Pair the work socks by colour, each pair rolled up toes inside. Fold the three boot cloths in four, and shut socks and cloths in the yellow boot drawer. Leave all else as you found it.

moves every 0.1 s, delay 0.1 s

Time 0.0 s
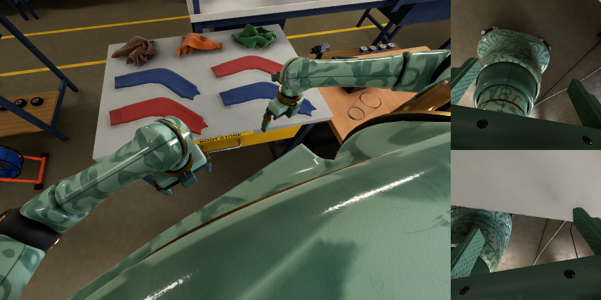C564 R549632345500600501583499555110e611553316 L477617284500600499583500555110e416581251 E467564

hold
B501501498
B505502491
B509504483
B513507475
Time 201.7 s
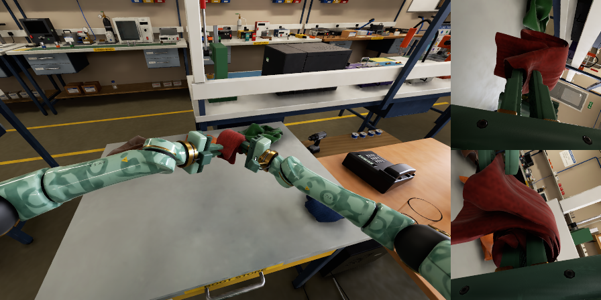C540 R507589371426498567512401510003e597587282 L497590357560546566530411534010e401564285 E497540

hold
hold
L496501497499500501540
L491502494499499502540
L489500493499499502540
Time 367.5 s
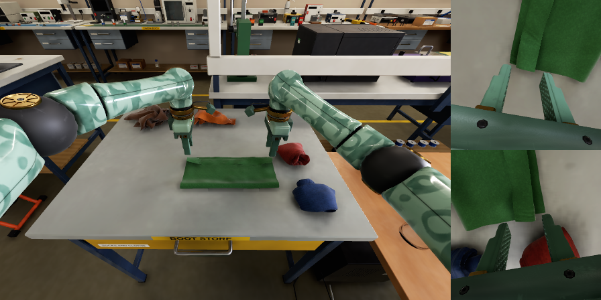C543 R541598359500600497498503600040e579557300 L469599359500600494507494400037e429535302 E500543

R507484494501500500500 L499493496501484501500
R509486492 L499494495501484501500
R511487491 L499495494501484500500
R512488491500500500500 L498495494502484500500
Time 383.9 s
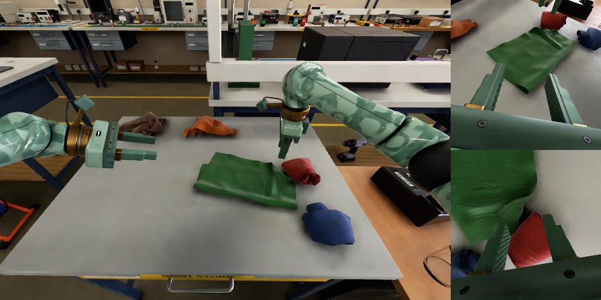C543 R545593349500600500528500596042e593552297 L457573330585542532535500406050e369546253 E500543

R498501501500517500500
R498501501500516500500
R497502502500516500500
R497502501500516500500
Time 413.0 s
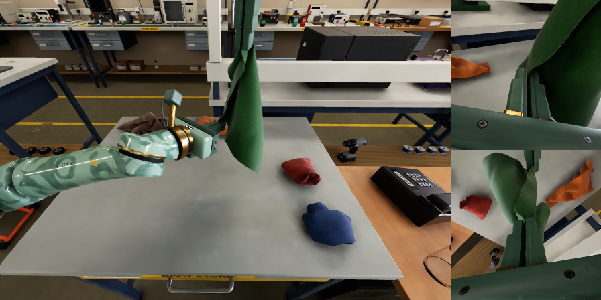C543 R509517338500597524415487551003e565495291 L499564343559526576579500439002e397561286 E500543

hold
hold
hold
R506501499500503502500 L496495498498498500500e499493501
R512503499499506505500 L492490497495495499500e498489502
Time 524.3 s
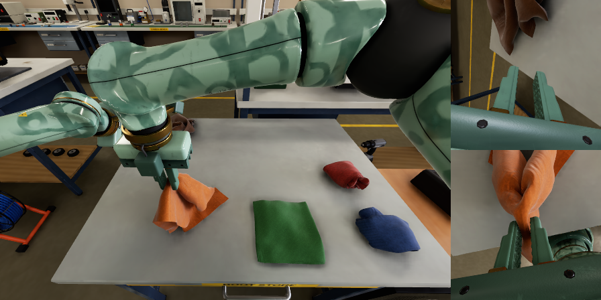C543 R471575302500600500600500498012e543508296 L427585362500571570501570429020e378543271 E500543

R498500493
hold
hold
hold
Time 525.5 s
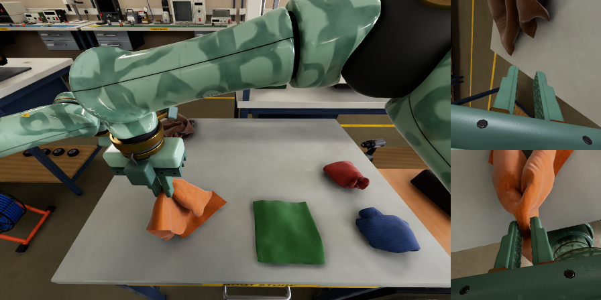C543 R470575299500600500600500498012e541508295 L427585363500571571501571429020e378543271 E500543

hold
hold
R500499500 L501499499500500500530
R501494502 L503497498500500497500
R504488503501501500500 L505494495499501492500
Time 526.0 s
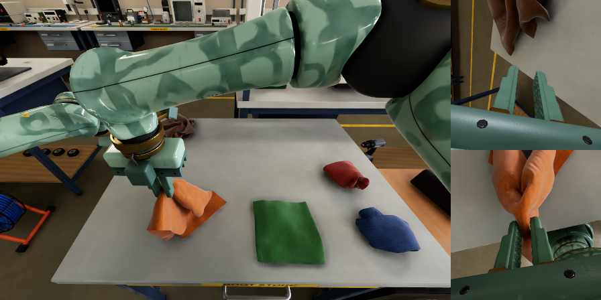C543 R470575299500600500600500498012e541508295 L427585363500571571501571429024e378543271 E500543

R506482506501503500500 L507491492499501488500
R508479508501503500500 L509489490498501485500
R509478509502503500500 L510488489498501484500
R509476509502503500500 L511488489498501484500
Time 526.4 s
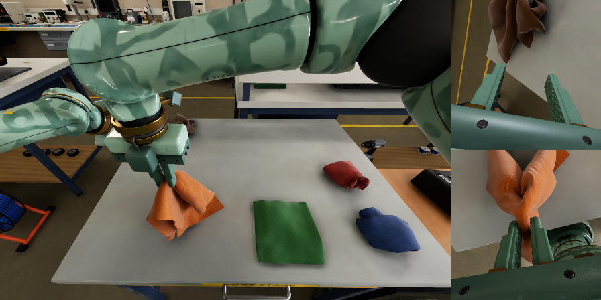C543 R472569302500600501600500495012e544504294 L430581360512571569511568428050e376543267 E500543

R510476509502503500500 L512488488498501484500
R511477510502504500500 L512488487497501484500
R511477511501504500500 L513489487497501484500
R511477511501503500500 L513489487498501483500
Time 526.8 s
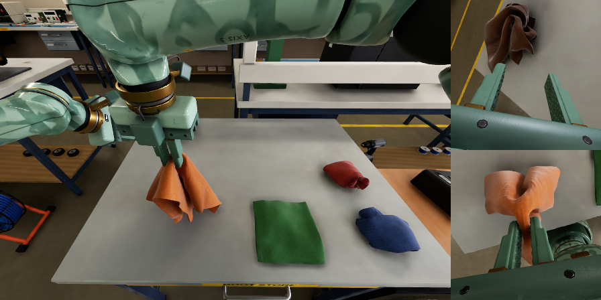C543 R477558306500600504599501490012e548498292 L435576355530568567527561426050e373542262 E500543

R512477512502503500500 L513489486498501483500
R513477512502503499500 L514488486498502484500
R513476512502505500500 L514489486498502484500
R513477512503506500500 L514489485498501484500
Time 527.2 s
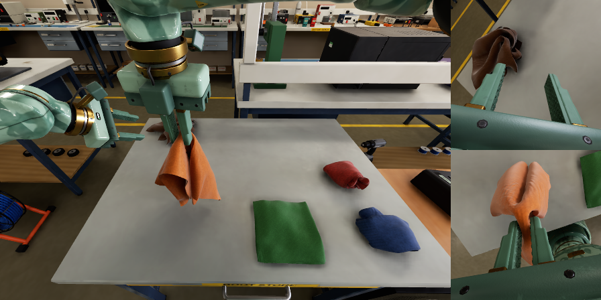C543 R482549312500600506599501485012e552494289 L441571349547561564540550423050e370542257 E500543

R514477513504506501500 L514489484498501484500
R515477514504507501500 L516489483498501484500
R516476515504508501500 L517490483497501483500
R516476515504508501500e509496497 L517489483497502483500
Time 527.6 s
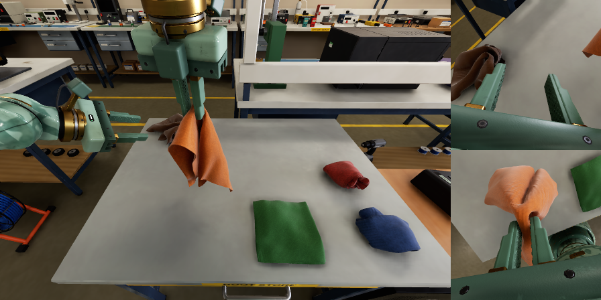C543 R489537319500599512597503474012e557489286 L448566342562548562551535421050e368543251 E500543

R516476515504508501500e510500500 L517489482498502484500e497498490
R517478516504507501500 L517490482498501484500
R518477517504507501500 L518489481498501484500
R518477516504507501500 L519490480498501485500
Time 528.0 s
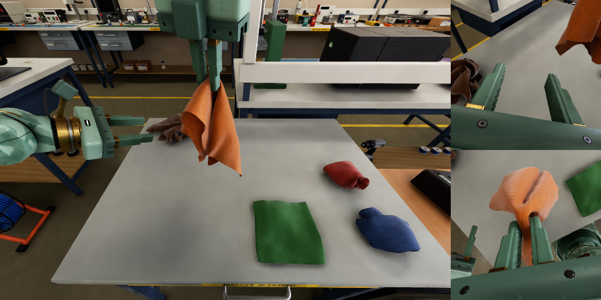C543 R496527326499598517593507463012e560487285 L455562334573534559556519420050e366543247 E500543

R518477516504507501500 L518490481498501485500
R519478516504507501500e505500500 L518492482498501485500
R515483512503506500494e503503502 L515493485499501488500
R510489509502504500495e501500500 L511495489499501492500
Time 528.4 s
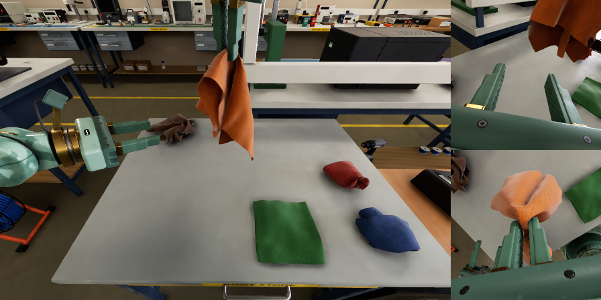C543 R503519332500598522589511455009e562486284 L462558327579520558558505419050e366544246 E500543

R504494504 L506497494500501496500
hold
hold
R500500500
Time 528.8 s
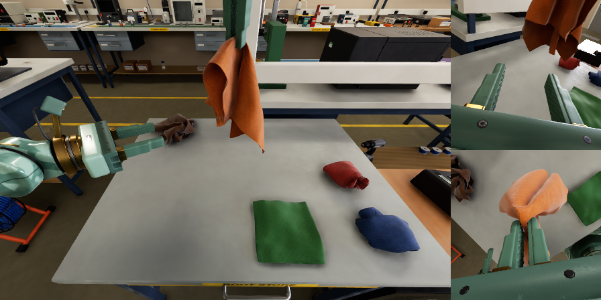C543 R505516335500597524587511452007e563486284 L465557325581514557558500418050e366544245 E500543

hold
hold
hold
hold
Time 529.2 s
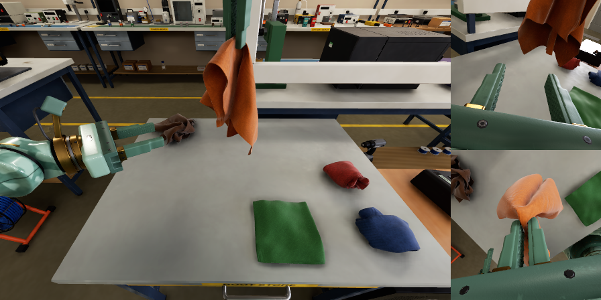C543 R505516335500597524587511452007e562486284 L465557325581514557558501418050e366544245 E500543

hold
hold
hold
hold
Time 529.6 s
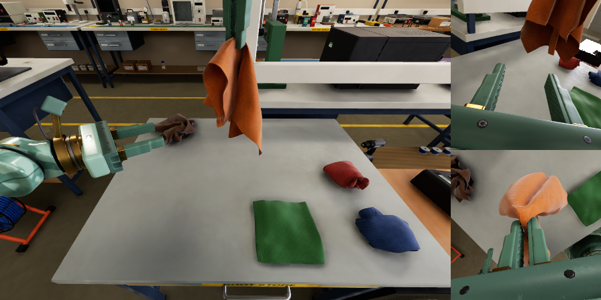C543 R505516335500597524587511452007e562486284 L465557325581514557557501418050e366544245 E500543

hold
hold
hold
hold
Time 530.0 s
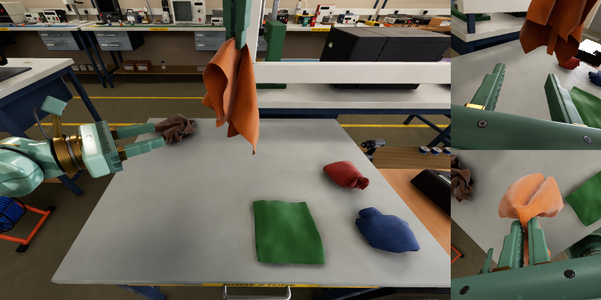C543 R505516335500597524587511452007e562486284 L465557325581514557557501418050e366544245 E500543

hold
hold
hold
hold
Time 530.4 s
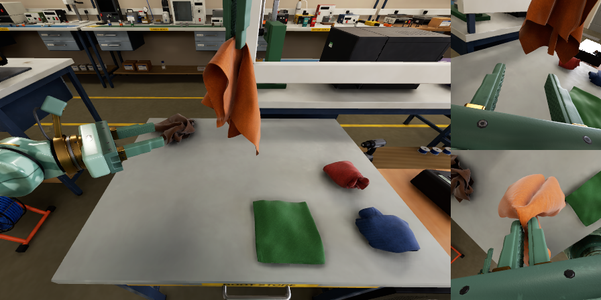C543 R505516335500597524587511452007e563486284 L465557325581514557557501418050e366544245 E500543

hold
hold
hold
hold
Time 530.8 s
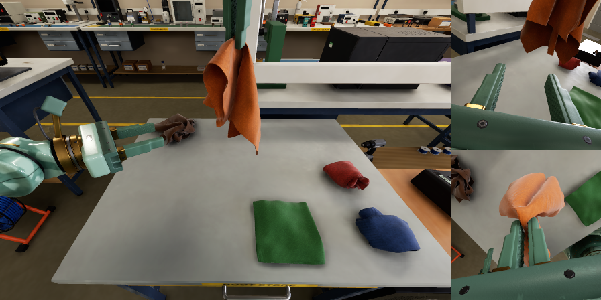C543 R505516335500597524587511452007e563486284 L465557325581514557557501418050e366544245 E500543

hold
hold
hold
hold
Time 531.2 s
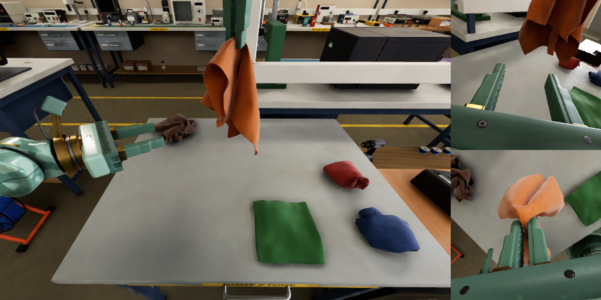C543 R505516335500597524587511452007e563486284 L465557325581514557557501418050e366544245 E500543

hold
Le501506498
hold
L500500499500500500486e501509498
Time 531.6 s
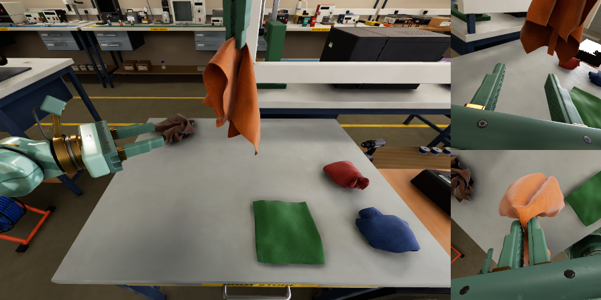C543 R505516335500597524587511452007e562486284 L465557324581514557557501418050e366545245 E500543

R502499500 L504499499500499500500
R504499502 L509499500500498500500e503509507
R507500504 L515497502501496499500e506516512
R509500506 L521496502501495498500
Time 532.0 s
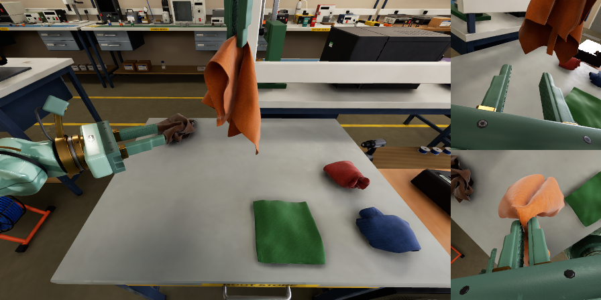C543 R506515335500597524587511452007e563487284 L467557325580514559559501419036e368551248 E500543

R509499506 L522495503501494497500
R509499505 L521495503501493498500
R509499505 L521496502502493498500
R509499505 L522496501502494498500
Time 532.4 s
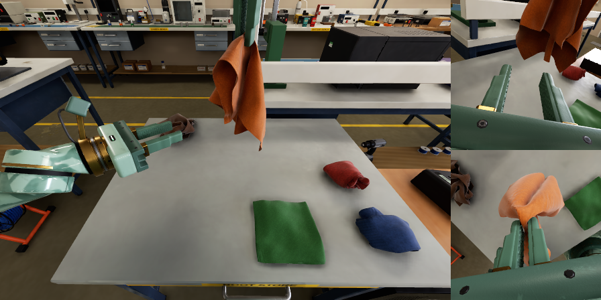C543 R510516338500597524587511452007e565487285 L476555326575511565565500424036e373562254 E500543

R508499505 L523496502501494498500
R508500506 L523496502501494498500
R508500506 L522497502502494498500
R508499505 L522497502502493498500
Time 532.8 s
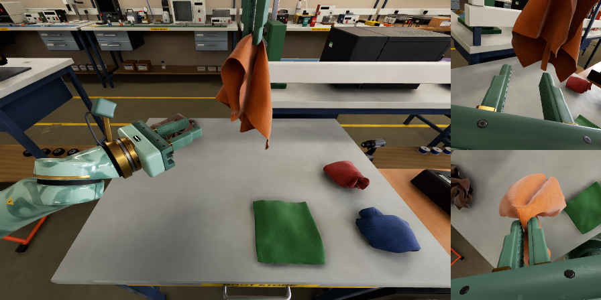C543 R514516341500597524587511452007e567488286 L487554327569507572573500431036e387578266 E500543

R507499504 L522497501502493498500
R507499504 L521497501502493499500
R507499504 L521498502502493499500
R507499504 L521498502502493498500
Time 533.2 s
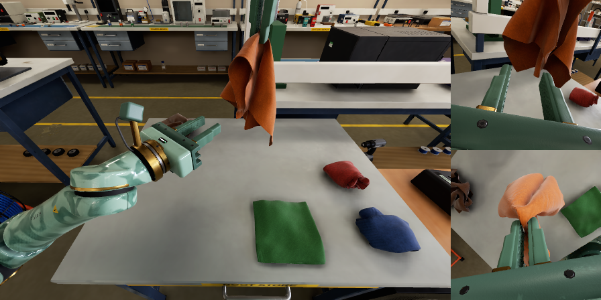C543 R517516343500597524587511452007e568489286 L496553328561503579579500439036e404589272 E500543

R506500503 L518498501502494498500e532514508
R504499502 L512498500501495499500e522507506
L507498500e514504503
L503499499
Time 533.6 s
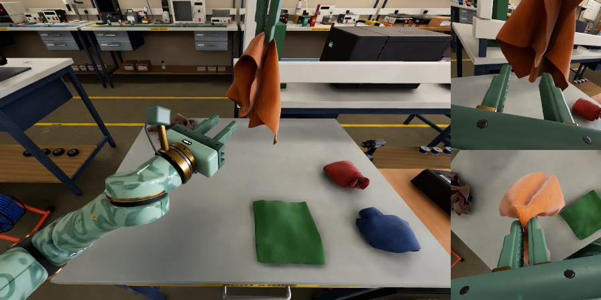C543 R519515345500597524587511452007e569489287 L502552329554500584584500446036e414593275 E500543

R500500499
hold
hold
hold
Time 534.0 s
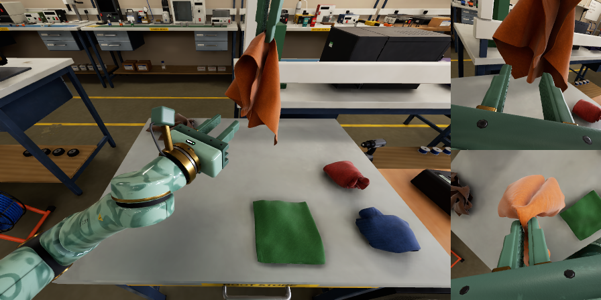C543 R519516345500597524587511452007e569490287 L503552329554500584584500446036e415593275 E500543

hold
hold
hold
hold
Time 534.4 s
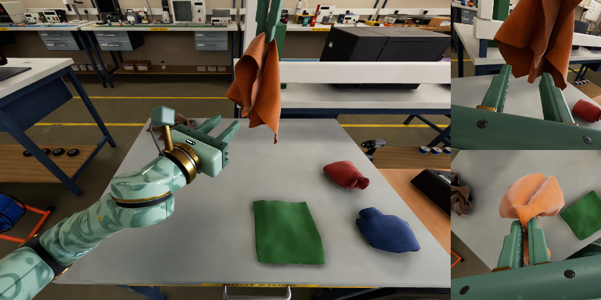C543 R519516345500597524587511452007e569490287 L503552329554500584584500446036e415593275 E500543

hold
hold
hold
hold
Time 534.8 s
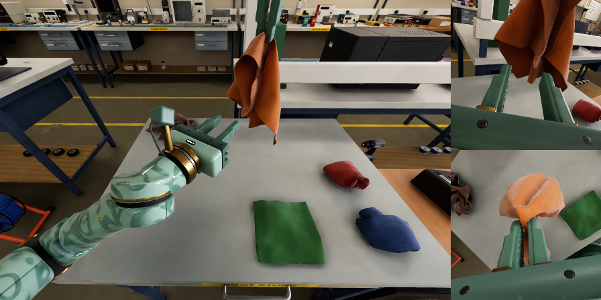C543 R519516345500597524587511452007e569490287 L503552329554500584584500446036e415593275 E500543

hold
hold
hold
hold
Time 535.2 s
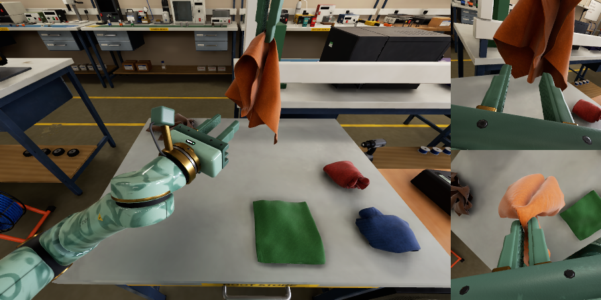C543 R519516345500597524587511452007e569490287 L503552329554500584584500446036e415593275 E500543

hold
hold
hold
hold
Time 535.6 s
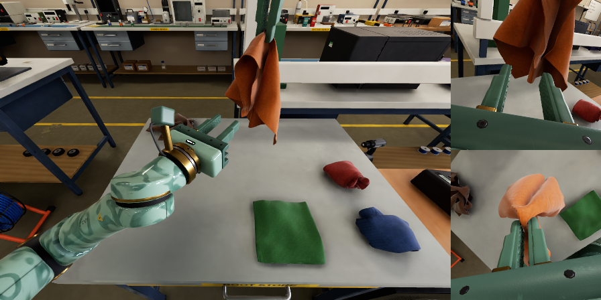C543 R519516345500597524587511452007e569490287 L503552329554500584584500446036e415593275 E500543

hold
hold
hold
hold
